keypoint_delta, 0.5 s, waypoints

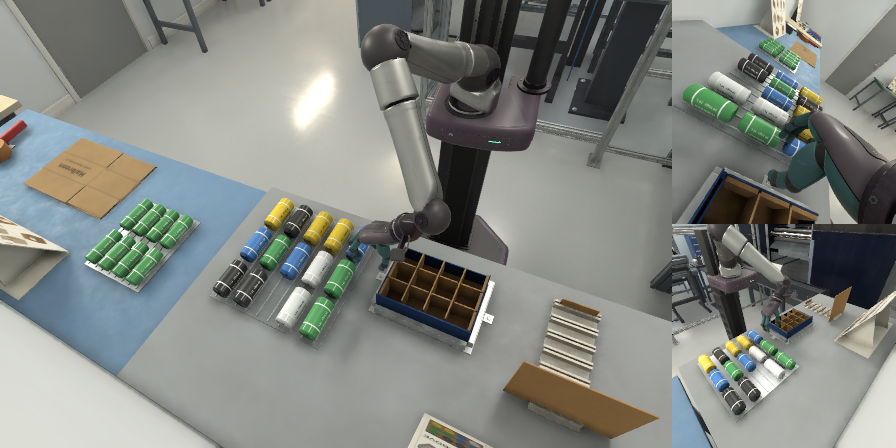R -9 859 564, -15 99 -8, -87 -9 48, 52, tips 15 13 124, 24 80 126, 7 80 125, -10 40 66, -21 39 60. Base. Camera 955, -8 78 62, 99 11 0

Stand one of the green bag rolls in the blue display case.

R443525529490500486482494489t500500500i500501500m500500500l500499499 B500500500
